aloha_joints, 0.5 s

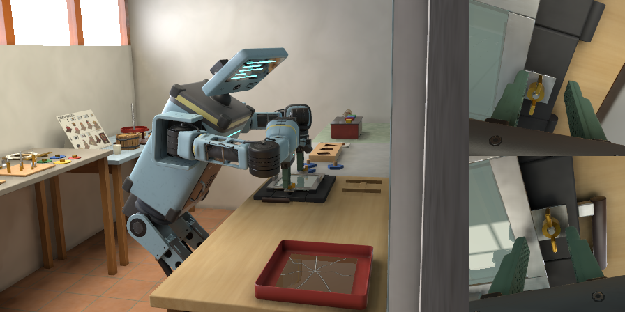R joints 115 23 -79 120 -91 100 93, 392 -50 59, -1 1 -100, 5 -100 -1, 40. L joints 110 58 -71 133 -89 100 -103, 388 237 59, 0 0 -100, -6 100 0, 40. Torso joints 332. Base. Camera 800 -1881 533, -31 93 -19, 95 31 -4
[1.919, 1.014, -1.246, 2.318, -1.558, 1.748, -1.799, 0.36, 2.010, 0.408, -1.376, 2.086, -1.587, 1.739, 1.617, 0.36, 0.332, 0.000, 0.000, 0.000]

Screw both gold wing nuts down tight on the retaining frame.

[1.896, 1.116, -1.221, 2.296, -1.560, 1.735, -1.716, 0.36, 2.017, 0.296, -1.390, 1.983, -1.602, 1.739, 1.416, 0.36, 0.332, 0.000, 0.000, 0.000]
